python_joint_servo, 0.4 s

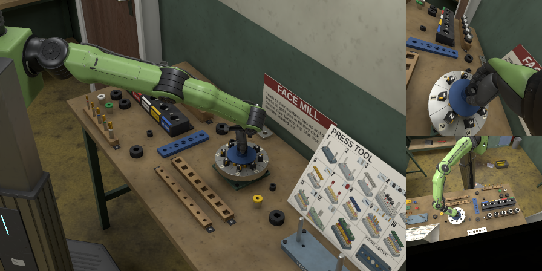R joints -53 84 40 59 73, 239 -697 918, 3 2 -100, 97 25 3, 31, tips 15 20 124, 23 66 125, 6 67 125, -10 43 56. Torso joints 755. Base. Camera -1147 -848 2063, 77 16 -62, 20 -98 -1
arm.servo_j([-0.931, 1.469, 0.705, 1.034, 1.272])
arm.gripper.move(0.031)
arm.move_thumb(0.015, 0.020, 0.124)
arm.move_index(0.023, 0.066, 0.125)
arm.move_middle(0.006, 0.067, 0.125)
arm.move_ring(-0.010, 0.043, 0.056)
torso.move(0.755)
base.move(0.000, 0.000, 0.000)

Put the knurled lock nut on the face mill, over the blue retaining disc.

arm.servo_j([-0.928, 1.464, 0.718, 1.009, 1.281])
arm.gripper.move(0.030)
arm.move_thumb(0.015, 0.019, 0.124)
arm.move_index(0.023, 0.067, 0.125)
arm.move_middle(0.006, 0.068, 0.125)
